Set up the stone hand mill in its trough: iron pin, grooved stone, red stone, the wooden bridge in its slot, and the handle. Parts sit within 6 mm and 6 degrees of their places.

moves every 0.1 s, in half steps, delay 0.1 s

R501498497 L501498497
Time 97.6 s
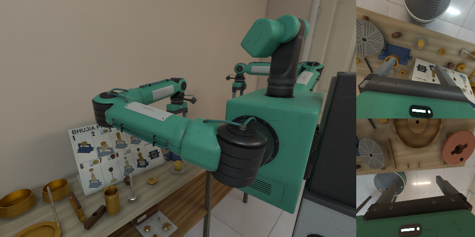C518 R604565544500600500566500575110e683515494 L501583462500600500434500425110e447538386

B500497500
B501490499
B503481497
B505471496
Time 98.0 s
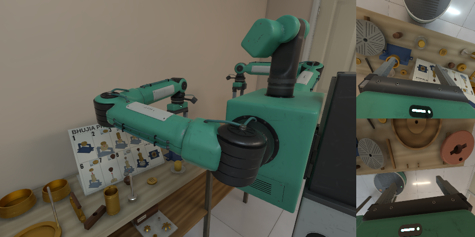C518 R606564545500600500566500575110e684515495 L502583464501600500434501425110e448538388

B506461495
B507452494
B507446493
B508440493
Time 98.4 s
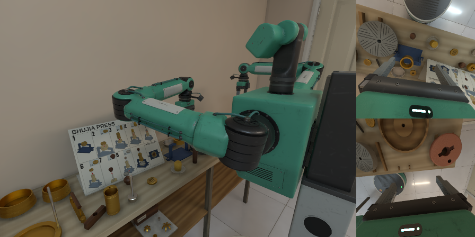C518 R618565560500600500567500574110e694515506 L513583481501600500433500426110e456538403

B509435492
B509432491
B509431491
B509432492
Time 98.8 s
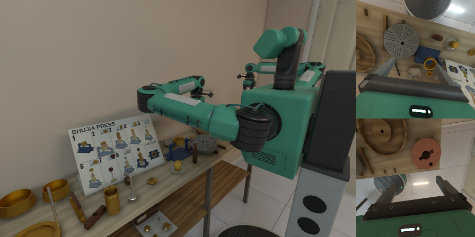C518 R638565582500600500569500573110e712515526 L531583505500600500431500427110e472538428

B509434492
B509437492
B508442492
B507448493
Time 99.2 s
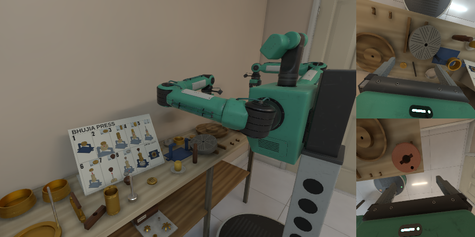C518 R658565604500600500570500571110e731515546 L550583529500600500430500429110e489538454

B506455494
B506464496
B504473497
B503482498
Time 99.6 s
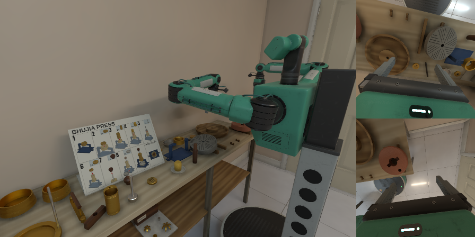C518 R672565617499600500572501570110e745515560 L562583545500600500429500430110e501538472

hold
hold
L497498495
hold
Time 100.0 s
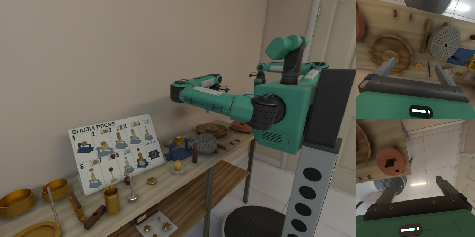C518 R674565619500600500572500570110e748515563 L564583547500600500428500430110e504538476

hold
hold
hold
hold
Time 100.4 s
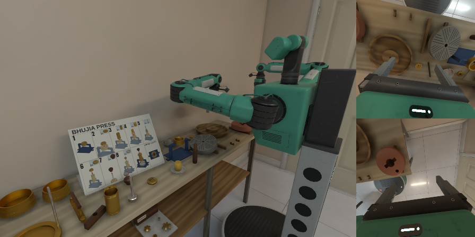C518 R674565620500600500572501570110e748515563 L564583548500600500428500430110e504538476

hold
hold
hold
L492504497500498500460
L481512498500496500460
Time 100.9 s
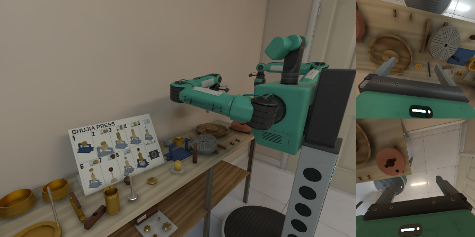C518 R674565620500600500572500570110e748515563 L564583547500600500428500430110e504538476

L462524501500492500460
L445536503500488500475
L424552505500484500500
L410564508500482500500
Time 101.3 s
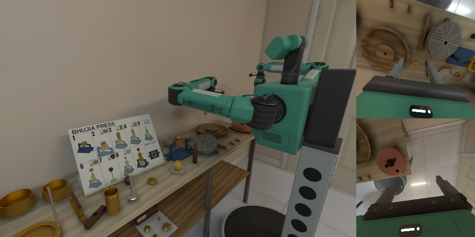C518 R674565620500600500572500570110e748515563 L555589548500600500433500425064e501541473

L399570509500480500500
L396570508501478502500
L396572508501478502500e483532471
L401572508501478502500
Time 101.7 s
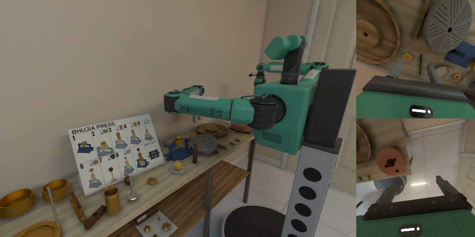C518 R674565620500600500572500570110e748515563 L534604550500600499445500416064e496550466

L411572507501482502500
L424570505501484502500
L445562503502488499500
L465548502503492501500
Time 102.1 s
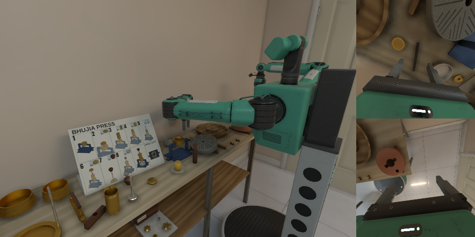C518 R674565620500600500572500570110e748515563 L516619552500600499457499410064e494557461

L482534500
L495520498
L499508498500500500500
hold
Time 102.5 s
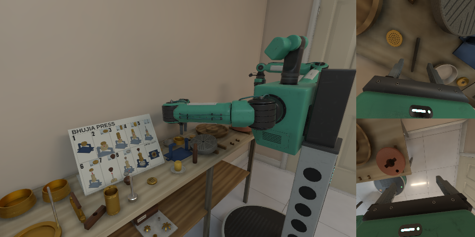C518 R674565620500600500572500570110e748515563 L513626552500600500459500409064e494561461

hold
L501498497
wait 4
L500496496
hold
hold
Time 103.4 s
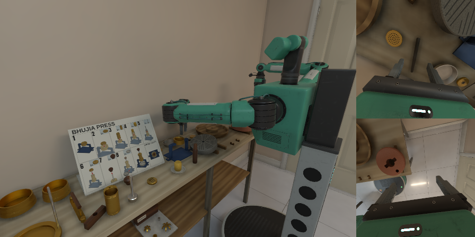C518 R674565620500600500572500570110e748515563 L513626552500600500459500409064e494562461

hold
L499506498
L500516500e505504509
L500530500e505512506
L500538500e506518508
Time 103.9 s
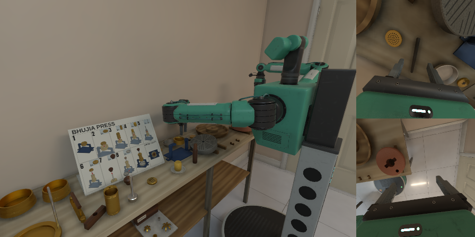C518 R674565620500600500572500570110e748515563 L513628552500600500459500409064e494562461

L500542500e507522510
L500540500
L499534498
L500530496
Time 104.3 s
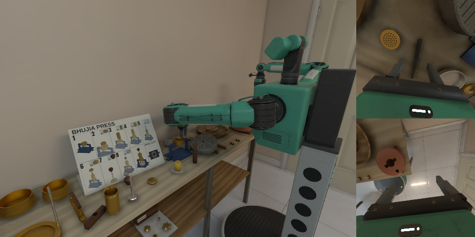C518 R674565620500600500572500570110e748515563 L513636553500600500459500409064e496566462

L500522496
L499512498
L499510498
hold
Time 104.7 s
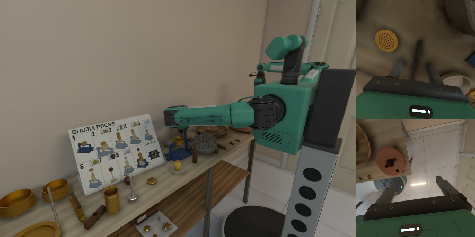C518 R674565619500600500572500570110e748515563 L513640553500600501459501409064e496568462

hold
L499504498500500500460
L501500497500500500460
L501498497500500500460
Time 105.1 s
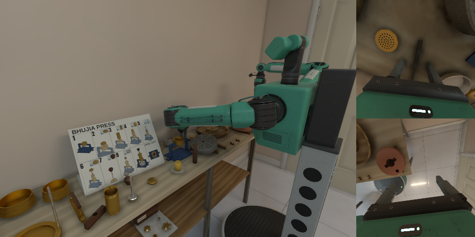C518 R674565620500600500572500570110e748515563 L513640553500600500459501409050e496568462

L501498497500500500461
L500498496
hold
hold
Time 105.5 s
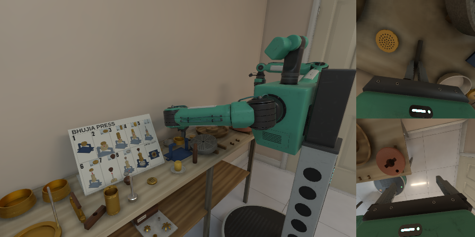C518 R674565620500600500572500570110e748515563 L513640553500600500459500409011e496568462

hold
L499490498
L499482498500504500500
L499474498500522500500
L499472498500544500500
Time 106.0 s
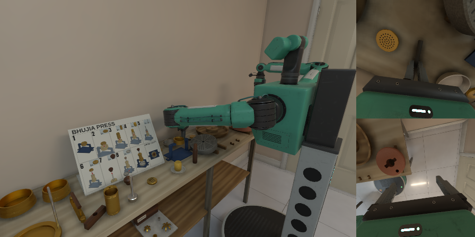C518 R674565620500600500572500570110e748515563 L513639553500600500458500409011e496568462

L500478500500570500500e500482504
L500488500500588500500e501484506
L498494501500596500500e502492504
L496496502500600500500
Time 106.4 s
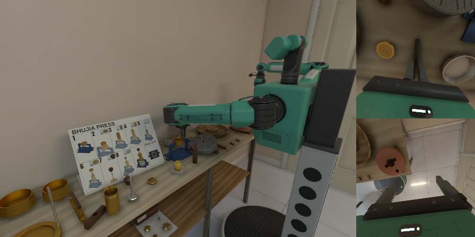C518 R674565620500600500572500570110e748515563 L513635553500600500422500437006e495564462

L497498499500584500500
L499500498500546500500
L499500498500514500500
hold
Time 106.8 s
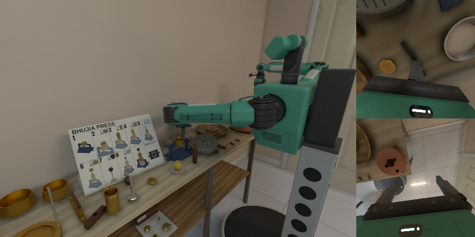C518 R674565620500600500572500570110e748515563 L512635553500600500401500488000e495564462

hold
L501498497500490500540
L501500497500476500540
L501502497500454500540
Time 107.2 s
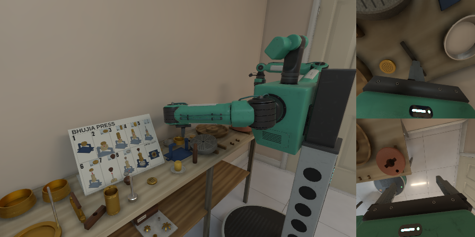C518 R674565620500600500572500570110e748515563 L512635554500600500401500486004e496564462

L500504496500436500500
L500506496501428502500e502504504
L500510496501432502500
L501516497500452500500
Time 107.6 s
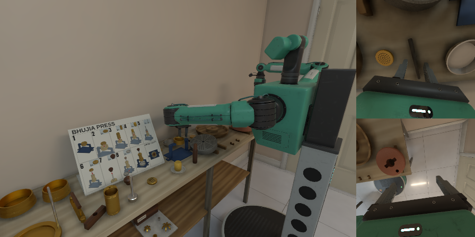C518 R674565620500600500572500570110e748515563 L512636553500600500415500448044e496566462

L501522497500470500500
L499520498
L499512498
L501504497502500499500
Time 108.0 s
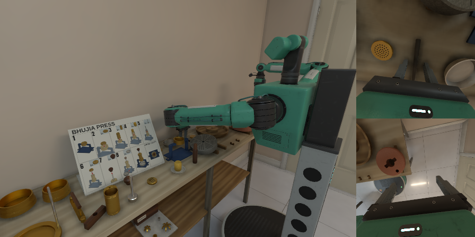C518 R674565620500600500572500570110e748515563 L512640553500600500430499428044e496568463

hold
hold
L501500497498500501460
L499498498500500500460
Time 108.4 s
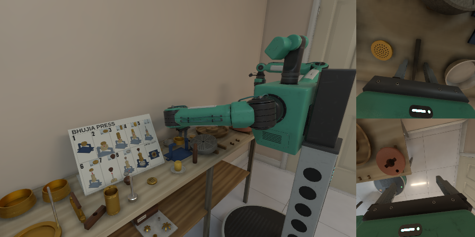C518 R674565620500600500572500570110e748515563 L512640553500600500431500428043e496568462

L498496496500500500464
hold
hold
hold
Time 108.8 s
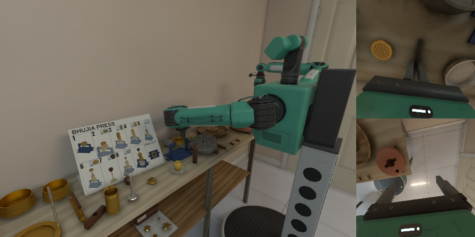C518 R674565620500600500572500570110e748515563 L512640553500600500431500428011e496568462

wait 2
L501494497
L501490497500504500500
L499486498500512500500
L500484500500522500500
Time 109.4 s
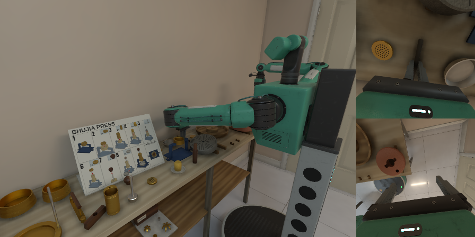C518 R674565620500600500572500570110e748515563 L512639553500600500429500429011e496568462

L500488500500534500500
L500492500500544500500
L500496500500550500500e502494504
L500496500500552500500
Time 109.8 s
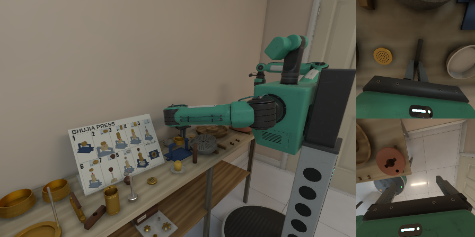C518 R674565620500600500572500570110e748515563 L512637554500600500413500450011e496567462

L500498500500550500500
L502498499500550500500
L502498499502550499500
L500498500502552499500e501496502
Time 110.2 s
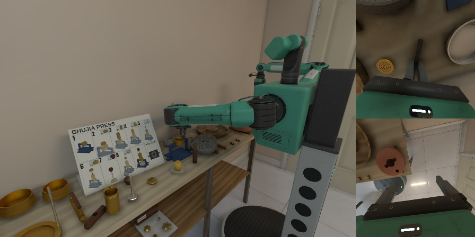C518 R674565620500600500572500570110e748515563 L512637554500600500401500485011e496566463

L499498498500550500500
L500498500500550500500
L500500500500550500500
L499500498500548500500
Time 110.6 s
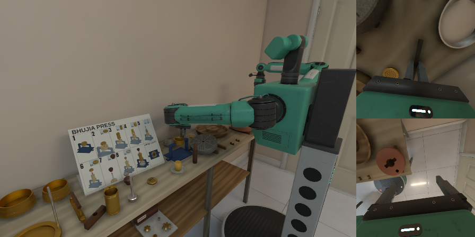C518 R674565620500600500572500570110e748515563 L512638555500600500402500522011e496566463

L501504497500540500500e503498505
L501508497500528500500
L500508500500516500500
L499508498
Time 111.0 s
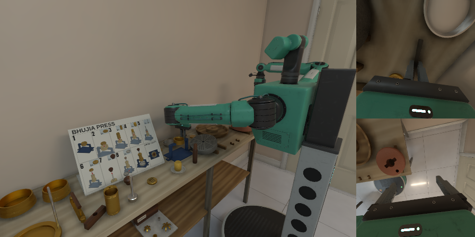C518 R674565620500600500572500570110e748514563 L512639555500600500411500546011e496565464

hold
hold
hold
L501498497500500500523
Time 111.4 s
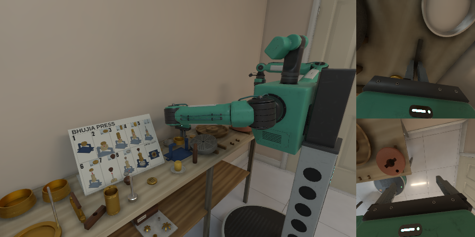C518 R674565620500600500572500570110e748515563 L512640555500600500412500547011e497566464

hold
hold
hold
hold
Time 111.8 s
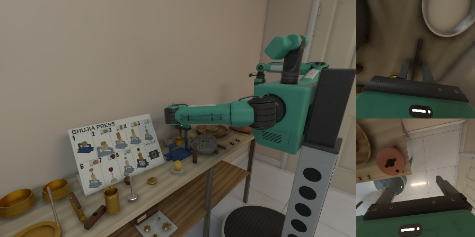C518 R674565620500600500572500570110e748515563 L512640555500600500412500547034e497566464

hold
L500496500494500505500
L501494502485500510500
L502490504474500515500
L504490503465500520500
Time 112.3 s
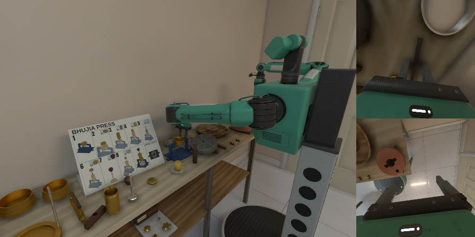C518 R674565620500600500572500570110e748515563 L512640555496600493412500547034e498565467

L504490504458500523500
L504492504458500523500
L502498504465500520500
L501502502474500515500
